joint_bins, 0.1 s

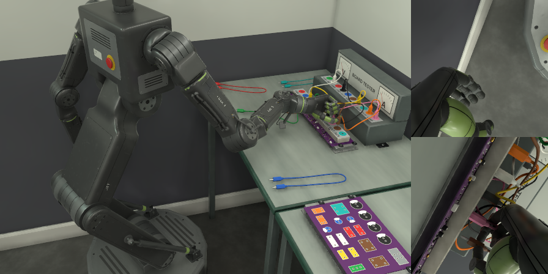R joints 23 30 -28 81 -42 -59 -1, 587 -449 878, 22 -96 -20, 97 23 -4, 1, tips 18 35 107, 19 56 109, 7 45 63, -10 43 56, -22 42 51. L joints -34 11 -1 44 9 -29 37, -161 304 439, -69 -32 -65, -40 -58 71, 36, tips 15 -21 124, 21 -72 126, 4 -73 125, -12 -73 122, -27 -75 109. Torso joints 445. Base. Camera -602 -1142 1668, 53 64 -55, 77 -64 -1

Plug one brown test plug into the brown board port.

128 128 128 127 128 128 129 0 128 130 127 129 126 127 128 128 128 128 128 128 128 128 128 128 128 128 128 128 128 128 97 128 128 128 128 128 128 128 128 128 128 128 128 128 128 128 128 128 128 128
